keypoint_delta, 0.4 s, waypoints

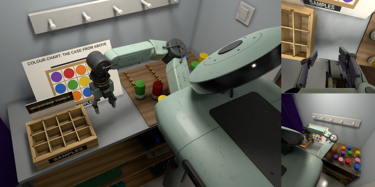R -142 773 646, 0 100 1, 79 0 61, 64. Base. Camera 1709, 2 73 69, 100 -2 0

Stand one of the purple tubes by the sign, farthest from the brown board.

R647500557518501485486500516
